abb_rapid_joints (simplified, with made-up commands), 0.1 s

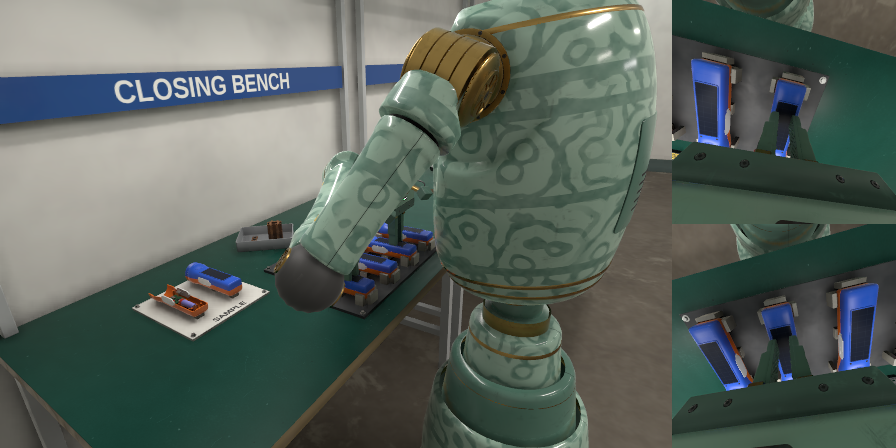R joints 78 22 -106 122 91 -97 135, 299 -51 63, 1 0 -100, -1 100 0, 16. L joints 30 37 -55 132 94 -138 123, 298 153 63, 0 -1 -100, -1 100 -1, 16. Torso joints 319. Base. Camera -137 771 452, 56 -75 -35, -81 -58 -5
T_ROB_R: MoveAbsJ [78.0,21.6,-105.9,122.2,91.2,-97.5,134.6], v10, fine, tool0;
T_ROB_R: g_MoveTo 16.1;
T_ROB_L: MoveAbsJ [29.9,37.2,-55.0,132.3,94.2,-137.8,122.9], v10, fine, tool0;
T_ROB_L: g_MoveTo 16.2;
Set_torso [318.5];
Set_base [0.0,0.0,0.0];

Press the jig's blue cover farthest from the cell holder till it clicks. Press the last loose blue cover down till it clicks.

T_ROB_R: MoveAbsJ [76.3,21.6,-106.3,120.3,89.1,-96.5,133.0], v80, fine, tool0;
T_ROB_L: MoveAbsJ [27.5,36.5,-54.0,130.2,90.4,-135.7,118.9], v100, fine, tool0;
T_ROB_L: g_MoveTo 16.1;
Set_torso [317.4];
Set_base [0.0,0.1,0.0];
